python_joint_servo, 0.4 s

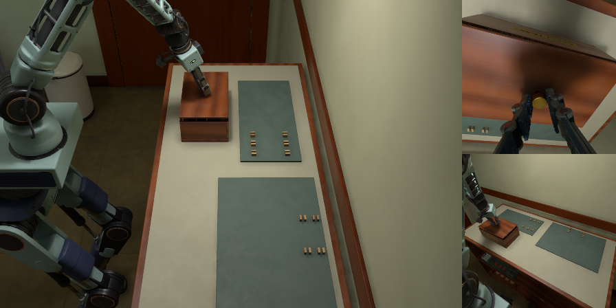R joints -22 35 25 111 -50 24 55, 458 355 142, 31 17 -93, -49 87 -1, 25. Torso joints 370. Base. Camera 528 -906 1077, 1 71 -71, 100 -1 1
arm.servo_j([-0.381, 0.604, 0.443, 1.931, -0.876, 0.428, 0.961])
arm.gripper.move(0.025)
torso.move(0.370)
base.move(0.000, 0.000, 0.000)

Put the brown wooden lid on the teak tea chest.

arm.servo_j([-0.383, 0.604, 0.441, 1.931, -0.878, 0.424, 0.964])
arm.gripper.move(0.012)
